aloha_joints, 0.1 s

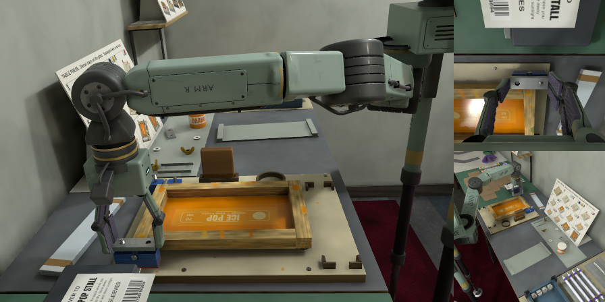R joints -67 110 101 59 68 91 -81, 743 390 73, 0 0 -100, 100 0 0, 69. Torso joints 586. Base. Camera 529 888 454, 9 -90 -42, -100 -7 -7
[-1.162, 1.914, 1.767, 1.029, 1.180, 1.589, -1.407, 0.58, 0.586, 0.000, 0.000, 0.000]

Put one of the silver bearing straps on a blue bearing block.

[-1.164, 1.907, 1.770, 1.037, 1.183, 1.580, -1.411, 0.50, 0.586, 0.000, 0.000, 0.000]
